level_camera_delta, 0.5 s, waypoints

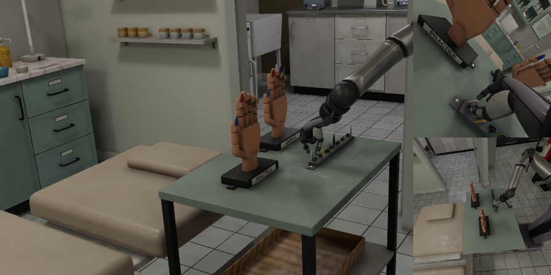R 265 562 1499, 0 100 0, -74 0 68, 7, tips 13 25 105, 13 53 106, 5 37 63, -8 34 55. Base. Camera 1468, -3 31 95, 100 8 0

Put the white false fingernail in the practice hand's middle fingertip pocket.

R498500500500500500498t500504500i500497500m500499499r500500500 B500500500
